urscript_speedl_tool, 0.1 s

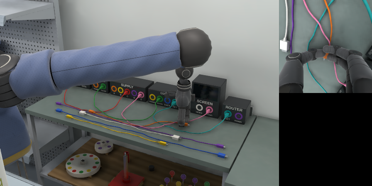R 185 815 1402, 1 100 1, 23 -1 97, 0, tips 0 -11 158, 15 2 155, -15 15 163. Base. Camera 824, -1 42 91, 100 2 0

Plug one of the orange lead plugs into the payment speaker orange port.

speedl(in_tool([0.000, 0.000, 0.000, 0.00, 0.00, 0.00]), a=5)
rq_move(219)
set_thumb([0.000, -0.023, -0.003])
set_index([0.000, 0.032, 0.001])
set_middle([0.000, 0.025, -0.003])
set_base([0.000, 0.000, 0.00])
